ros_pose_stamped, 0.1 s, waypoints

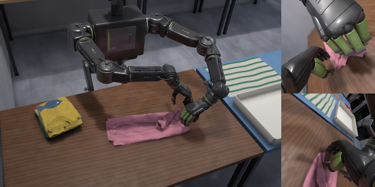R 446 213 90, 4 -11 -99, 16 98 -10, 43, tips 15 18 124, 21 76 126, 4 76 126, -13 76 122, -27 78 110. L 565 210 74, 9 -11 -99, 14 99 -9, 43, tips 15 -18 125, 21 -76 126, 4 -76 126, -12 -76 122, -28 -78 109. Base. Camera 1363 -425 1138, -67 30 -68, 36 93 6
right_pose: {position: {x: 0.4461, y: 0.2130, z: 0.0895}, orientation: {x: 0.080, y: 0.995, z: -0.052, w: 0.025}}
right_gripper: {position: 0.0429}
right_thumb: {thumb_x: 0.0147, thumb_y: 0.0181, thumb_z: 0.1244}
right_index: {index_x: 0.0208, index_y: 0.0758, index_z: 0.1260}
right_middle: {middle_x: 0.0039, middle_y: 0.0761, middle_z: 0.1257}
right_ring: {ring_x: -0.0125, ring_y: 0.0760, ring_z: 0.1216}
right_little: {little_x: -0.0270, little_y: 0.0781, little_z: 0.1096}
left_pose: {position: {x: 0.5648, y: 0.2103, z: 0.0740}, orientation: {x: 0.066, y: 0.995, z: -0.051, w: 0.046}}
left_gripper: {position: 0.0427}
left_thumb: {thumb_x: 0.0152, thumb_y: -0.0179, thumb_z: 0.1245}
left_index: {index_x: 0.0209, index_y: -0.0755, index_z: 0.1258}
left_middle: {middle_x: 0.0041, middle_y: -0.0757, middle_z: 0.1258}
left_ring: {ring_x: -0.0124, ring_y: -0.0760, ring_z: 0.1218}
left_little: {little_x: -0.0277, little_y: -0.0780, little_z: 0.1094}
base: {forward: 0.0000, left: 0.0000, turn_left: 0.000}

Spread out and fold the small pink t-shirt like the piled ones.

right_pose: {position: {x: 0.4429, y: 0.2187, z: 0.0762}, orientation: {x: 0.080, y: 0.995, z: -0.052, w: 0.025}}
right_gripper: {position: 0.0428}
right_thumb: {thumb_x: 0.0148, thumb_y: 0.0179, thumb_z: 0.1244}
right_index: {index_x: 0.0208, index_y: 0.0759, index_z: 0.1259}
right_middle: {middle_x: 0.0039, middle_y: 0.0762, middle_z: 0.1257}
right_ring: {ring_x: -0.0124, ring_y: 0.0743, ring_z: 0.1216}
right_little: {little_x: -0.0270, little_y: 0.0782, little_z: 0.1096}
left_pose: {position: {x: 0.5649, y: 0.2105, z: 0.0550}, orientation: {x: 0.066, y: 0.995, z: -0.050, w: 0.046}}
left_gripper: {position: 0.0430}
left_thumb: {thumb_x: 0.0155, thumb_y: -0.0184, thumb_z: 0.1246}
left_index: {index_x: 0.0208, index_y: -0.0747, index_z: 0.1257}
left_middle: {middle_x: 0.0042, middle_y: -0.0748, middle_z: 0.1257}
left_ring: {ring_x: -0.0123, ring_y: -0.0744, ring_z: 0.1217}
left_little: {little_x: -0.0277, little_y: -0.0781, little_z: 0.1094}
base: {forward: -0.0005, left: -0.0005, turn_left: 0.000}
